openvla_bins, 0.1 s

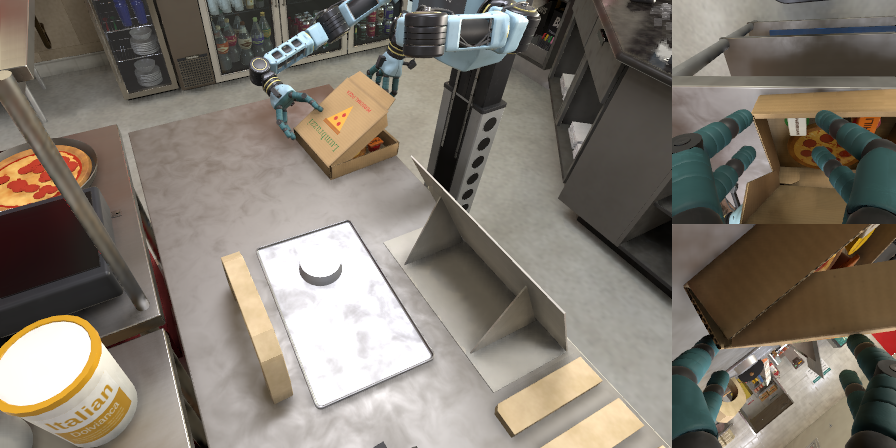R -100 -316 1279, 64 75 -17, 72 -66 -23, 105, tips 19 -60 131, 19 61 131, -19 60 131, -19 -60 131. L 131 -415 1329, -34 66 67, 38 75 -55, 52, tips 18 34 131, 19 -34 131, -19 -34 131, -19 34 131. Base. Camera 811, 0 -68 -73

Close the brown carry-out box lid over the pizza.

128 128 128 129 127 128 236 128 128 128 128 127 128 128 128 128 128 128 128 128 128 128 128 128 128 119 128 128 128 128 128 128 128 128 128 128 128 128 128 128 128
